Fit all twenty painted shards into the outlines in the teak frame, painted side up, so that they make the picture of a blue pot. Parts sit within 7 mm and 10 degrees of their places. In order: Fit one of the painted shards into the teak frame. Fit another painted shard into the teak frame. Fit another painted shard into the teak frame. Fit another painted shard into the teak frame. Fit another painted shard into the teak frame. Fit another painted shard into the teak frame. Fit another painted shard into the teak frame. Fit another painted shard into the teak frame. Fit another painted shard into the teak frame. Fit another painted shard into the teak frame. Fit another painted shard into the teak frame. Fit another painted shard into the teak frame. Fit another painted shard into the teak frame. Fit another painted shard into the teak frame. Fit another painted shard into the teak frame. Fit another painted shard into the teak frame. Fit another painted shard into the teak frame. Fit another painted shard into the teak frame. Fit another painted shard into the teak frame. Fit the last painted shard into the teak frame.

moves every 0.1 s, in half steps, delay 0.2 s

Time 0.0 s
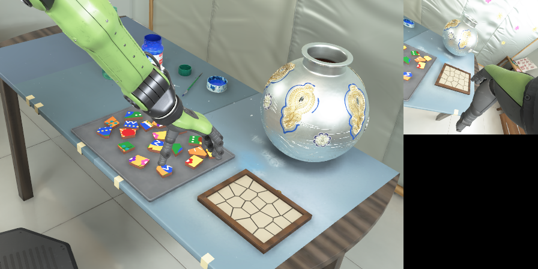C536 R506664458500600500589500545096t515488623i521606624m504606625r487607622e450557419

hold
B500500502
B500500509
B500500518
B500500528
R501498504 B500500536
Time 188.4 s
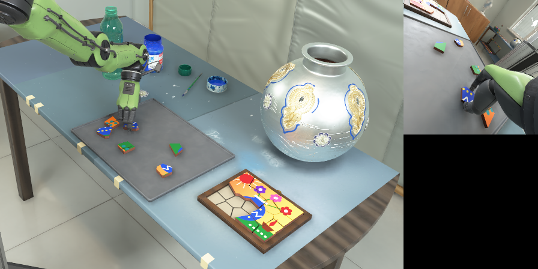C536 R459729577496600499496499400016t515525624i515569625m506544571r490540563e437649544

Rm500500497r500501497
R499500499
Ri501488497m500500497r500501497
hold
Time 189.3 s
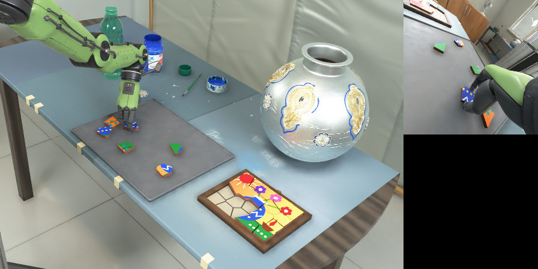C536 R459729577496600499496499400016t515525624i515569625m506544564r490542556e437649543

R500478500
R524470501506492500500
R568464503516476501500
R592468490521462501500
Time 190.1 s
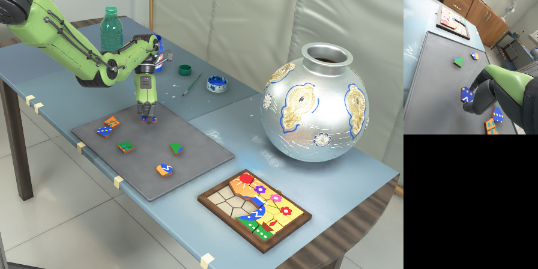C536 R477720574495599512526513404017t515525624i515569625m506545563r490543556e446661522

R564492417507432482500
R568494427504428479500
R569494436503428477500
R568494446499430476500
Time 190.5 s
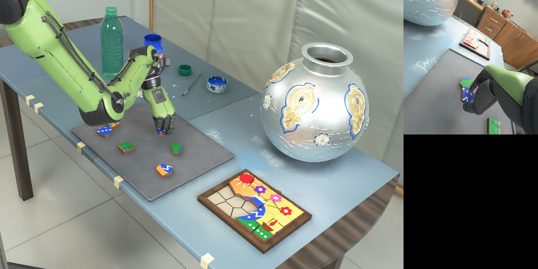C536 R488718558499599516563513423017t515525624i515569625m506545563r490543556e453666499

R567496451494430477500
R567498453490430479500
R567500456487430479500
R567500459484430482500
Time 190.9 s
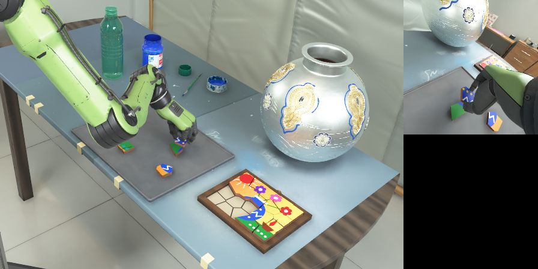C536 R503718546506598516594500466017t515525624i515569625m506545563r490543556e465658474

R568502460483430483500
R569502462483432486500
R572504465484436490500
R571504466487442493500
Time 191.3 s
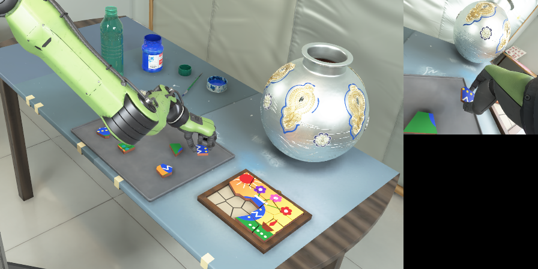C536 R520718536514599509596484525017t515525624i515569625m506545563r490543556e479638459

R568506466492448494500
R562506463496456499500
R557506455500460500500
R545502455501468501500
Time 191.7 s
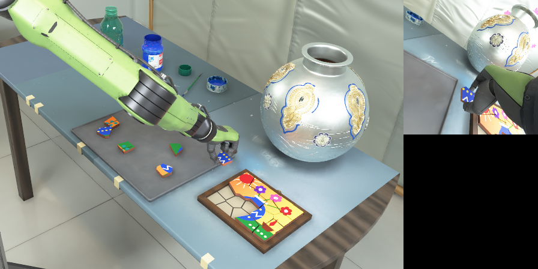C536 R533719529516599507579483560017t515525624i515569625m506545563r490543556e484629458

R531500460503476503500
R516498476503486500500
R506500492
R500500500
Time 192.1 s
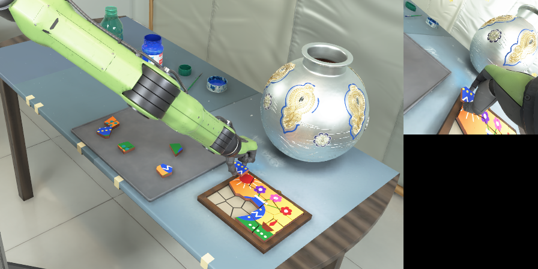C536 R543720520513599511562484577017t515525624i515569625m506545563r490543556e485626458

R500500500500500500500
hold
hold
B500500495
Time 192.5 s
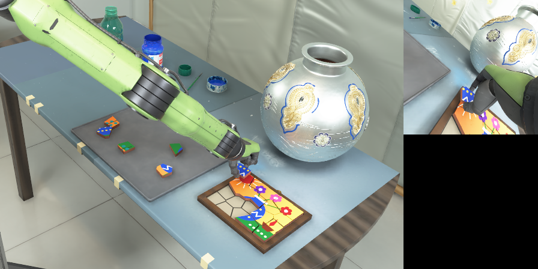C536 R544720518513599511560483578017t515525624i515569625m506545563r490543556e485627458

B500500481
B500500462
R501500496 B500500450
B500500450
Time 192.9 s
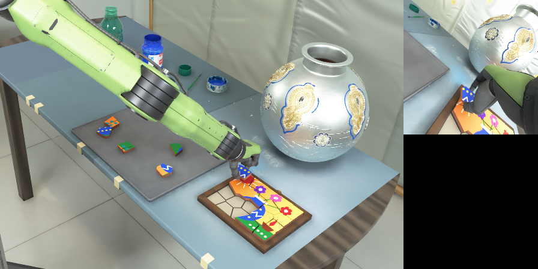C536 R545720515513599511561483577017t515525624i515569625m506545563r490543556e485627456

B500500461
R499498504 B500500480
hold
R497498506
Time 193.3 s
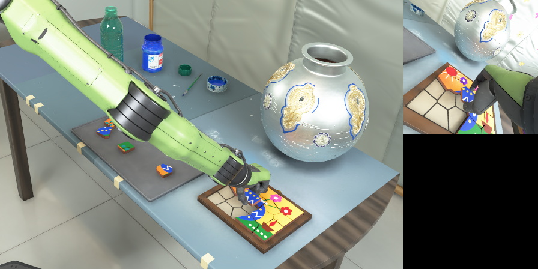C536 R549720489514599509572483568017t515525624i515569625m506545563r490543556e481627440

hold
hold
hold
R497510506504502499500
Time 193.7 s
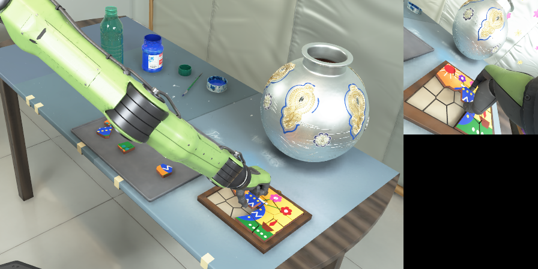C536 R549720489514599509572484567017t515525624i515569625m506545563r490543556e481627439

R496520510507502499500
R496522507506502497500
R497518503
R497514500501500499500
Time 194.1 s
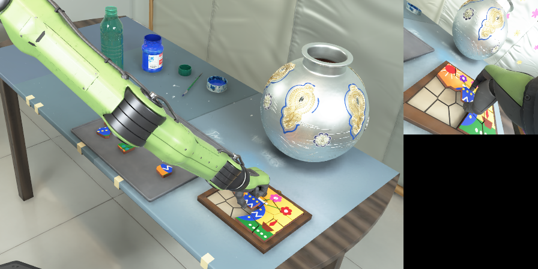C536 R549722490515598511573482566017t515525624i515569625m506545563r490543556e479630440

R500510500501500499500
R503504500500500497500
R504502501497500497500t500510498i501491498
Rt500503499i500497499
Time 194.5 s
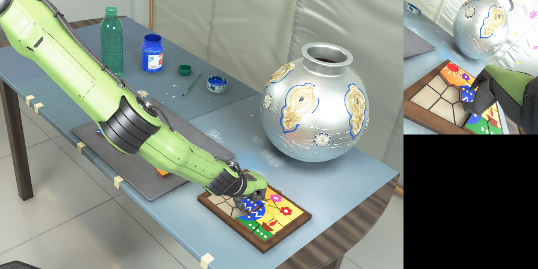C536 R548725490517598513572479566017t515525624i515569625m506545563r490543556e477635441

R501502501t500499500i500501500
Rt500498500i500502500
R500502500500500500500t500497500i500503500
Rt500497500i500503500
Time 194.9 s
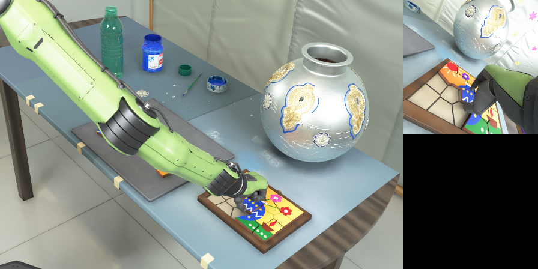C536 R549726490518598512572479566019t515523624i515570625m506545563r490543556e477635441

Rm500499502r500499502
Rt500497500m500499503
R499498499r500499502
R496496496500500503500
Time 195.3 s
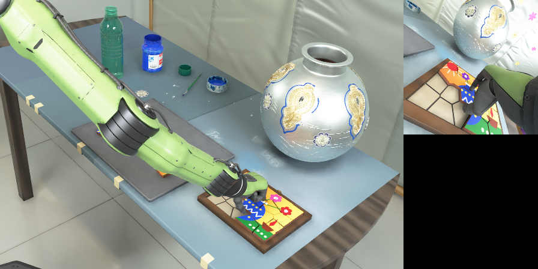C536 R549726490518598512572479566022t515521624i515573625m506544565r490542557e477636441

R494496497m500500501r500499502
R496494499499500501500i500501500m500500504r500499504
R497484497497500503500m500500506r500499505
R494472503493498504500t500496500i500505500m500500506r500499505
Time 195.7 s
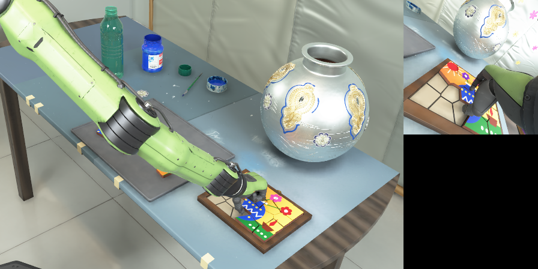C536 R548725490517598512572480566024t515519624i515574625m506544566r490542559e477635440

R467464524482484501500t500495500i500506500m500500504r500499504
R435462545469468497500
R409474556465462493500m500500501
R397488558470464490500r500500501
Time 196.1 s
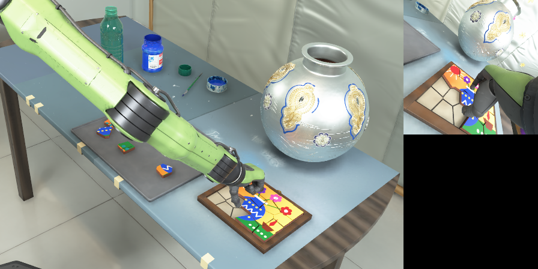C536 R544720492515599503567487573031t515515624i515579625m506544573r490540565e481626439

R392498554482476490500
R394502552493488493500
R398506551503500497500
R400510552507510501500
